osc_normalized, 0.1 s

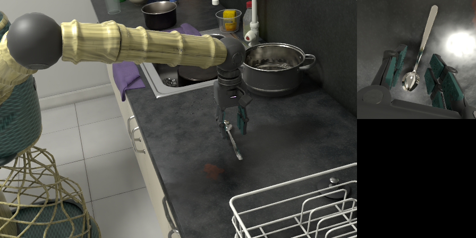R 750 -532 947, 0 1 -100, -100 8 0, 45. Camera 383 -1527 1677, 18 82 -54, 96 -27 -10

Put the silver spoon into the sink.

[-0.004, 0.000, -0.011, 0.001, 0.000, 0.007, 0.19]
